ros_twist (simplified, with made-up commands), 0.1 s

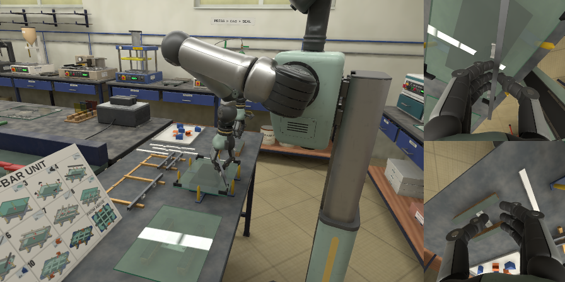R 406 -375 987, -1 0 -100, 29 96 -1, 20, tips 0 -20 145, 23 18 146, 0 18 146, -23 18 147. L 347 -21 963, 6 1 -100, -81 -59 -6, 4, tips 0 13 144, 23 -9 146, 0 -9 146, -23 -10 146. Base. Camera -39 895 1456, 40 -84 -36, -90 -44 3

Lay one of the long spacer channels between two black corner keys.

right_twist: {linear: {x: 0.000, y: 0.000, z: 0.000}, angular: {x: 0.00, y: 0.00, z: 0.00}}
right_gripper: {position: 0.020}
right_thumb: {thumb_x: 0.000, thumb_y: 0.000, thumb_z: 0.000}
right_index: {index_x: 0.000, index_y: 0.000, index_z: 0.000}
right_middle: {middle_x: 0.000, middle_y: 0.000, middle_z: 0.000}
right_ring: {ring_x: 0.000, ring_y: 0.000, ring_z: 0.000}
left_twist: {linear: {x: -0.127, y: -0.083, z: -0.021}, angular: {x: 0.08, y: -0.05, z: -1.15}}
left_gripper: {position: 0.000}
left_thumb: {thumb_x: 0.000, thumb_y: 0.000, thumb_z: 0.000}
left_index: {index_x: 0.000, index_y: 0.000, index_z: 0.000}
left_middle: {middle_x: 0.000, middle_y: 0.000, middle_z: 0.000}
left_ring: {ring_x: 0.000, ring_y: 0.000, ring_z: 0.000}
cmd_vel: {linear: {x: 0.000, y: 0.000}, angular: {z: 0.00}}
